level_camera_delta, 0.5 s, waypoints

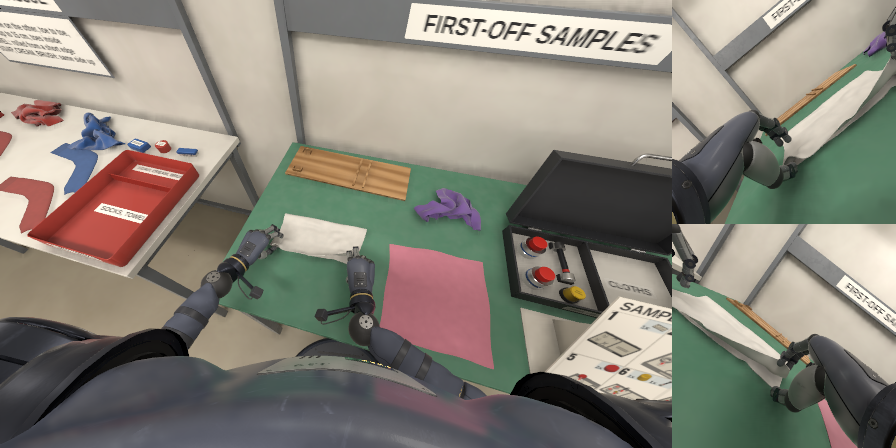R 50 668 285, 0 79 61, 0 -61 79, 32, tips 15 24 124, 24 71 126, 7 72 125, -10 41 63, -22 40 58. L -199 669 360, 29 79 54, -37 61 -70, 32, tips 15 -24 124, 24 -70 126, 7 -73 125, -10 -40 65, -21 -39 59. Base. Head 6 57. Camera 1546, 0 84 54, 100 0 0

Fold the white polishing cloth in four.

R501499501500500500502t500498500i500501500m500500500r500499502l501499502 L501498501500500500503t500503500i500500500m500501500r500500501l500500500 B500500500 E501500
